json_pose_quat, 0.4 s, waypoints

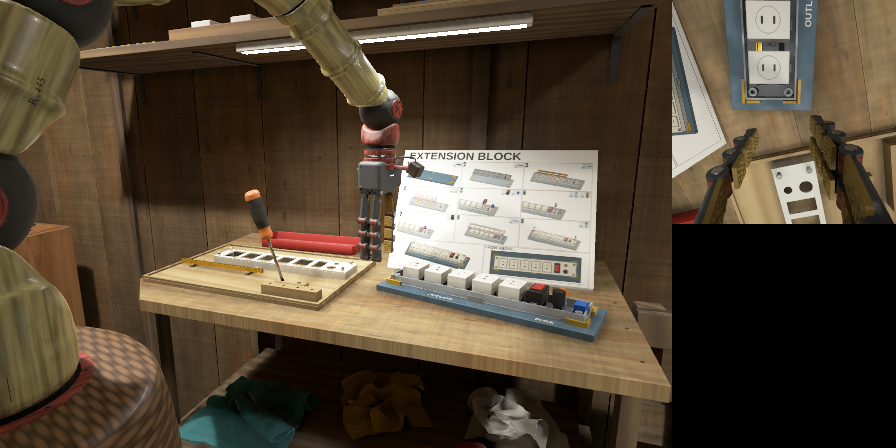R 703 -3 880, 0 0 -100, -100 -8 0, 60. Base. Camera -48 -530 1130, 74 64 -21, 65 -76 -2
{"arm": {"position": [0.703, -0.003, 0.880], "rotation": [0.001, -0.736, 0.677, 0.002], "gripper": 0.060}, "base": [0.000, 0.000, 0.000]}

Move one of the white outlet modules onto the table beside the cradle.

{"arm": {"position": [0.723, -0.078, 0.887], "rotation": [-0.001, -0.718, 0.696, -0.003]}}
